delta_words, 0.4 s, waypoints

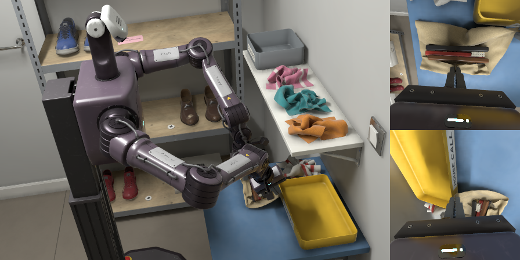R 191 1133 1217, 39 86 33, -89 44 -11, 2. L 86 1148 1324, 6 100 1, 10 0 -100, 2. Base. Camera 1207, -5 57 82, 100 9 0

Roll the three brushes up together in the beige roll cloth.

R right 1 close 2 L right 20 down 5 away 2 ccw 1 tipright 3 close 2 B500499500
